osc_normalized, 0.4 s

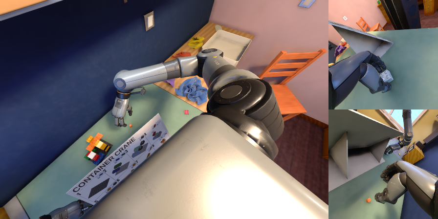R 445 -79 162, 0 1 -100, -42 91 1, 50, tips 16 13 124, 27 79 124, 6 80 125, -13 40 67. L 251 318 27, 0 0 -100, 19 98 0, 43, tips 17 -16 124, 26 -76 125, 6 -76 125, -13 -40 66. Base. Camera 101 -44 737, 38 -34 -86, -66 -75 0

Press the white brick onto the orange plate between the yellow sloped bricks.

[0.000, 0.000, 0.000, 0.000, 0.000, 0.000, -0.04, 0.000, 0.000, 0.000, 0.000, 0.000, 0.000, 0.000, 0.000, 0.000, 0.000, 0.000, 0.000, 0.001, 0.000, -0.019, 0.000, 0.000, 0.000, 0.38, 0.001, -0.029, 0.000, -0.003, 0.037, 0.000, 0.000, 0.038, 0.000, 0.000, 0.000, 0.000, 0.000, 0.000, 0.000]
